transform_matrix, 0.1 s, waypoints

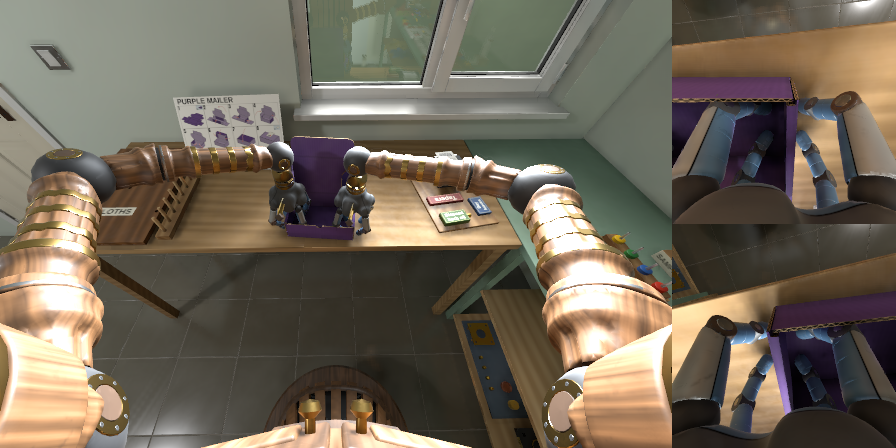R 671 -61 840, 0 0 -100, 83 55 0, 57, tips 0 -39 179, 36 0 178, 0 37 178, -38 0 179. L 694 160 840, 0 0 -100, -65 76 0, 57, tips 0 39 179, 36 -1 178, 0 -37 178, -38 0 179. Base. Head 0 52. Camera 113 0 1562, 61 0 -79, 0 -100 0
right matrix: -0.553 0.833 -0.002 0.671 0.833 0.553 0.002 -0.061 0.003 0.000 -1.000 0.840; gripper: 0.057; thumb: 0.000 -0.039 0.179; index: 0.036 0.000 0.178; middle: 0.000 0.037 0.178; ring: -0.038 0.000 0.179
left matrix: -0.762 -0.648 0.002 0.694 -0.648 0.762 0.000 0.160 -0.001 -0.001 -1.000 0.840; gripper: 0.057; thumb: 0.000 0.039 0.179; index: 0.036 -0.001 0.178; middle: 0.000 -0.037 0.178; ring: -0.038 0.000 0.179
base: 0.000 0.000 0.000
head: -0.001 0.907

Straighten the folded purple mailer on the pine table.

right matrix: -0.553 0.833 -0.004 0.671 0.833 0.553 -0.001 -0.060 0.001 -0.004 -1.000 0.838; gripper: 0.064; index: 0.043 -0.001 0.181; middle: -0.001 0.045 0.181; ring: -0.037 -0.001 0.178
left matrix: -0.763 -0.646 0.001 0.693 -0.646 0.763 0.001 0.160 -0.001 0.000 -1.000 0.839; gripper: 0.062; index: 0.045 0.002 0.181; middle: -0.001 -0.043 0.180; ring: -0.038 0.000 0.178
base: 0.000 0.000 -0.001
head: -0.003 0.907
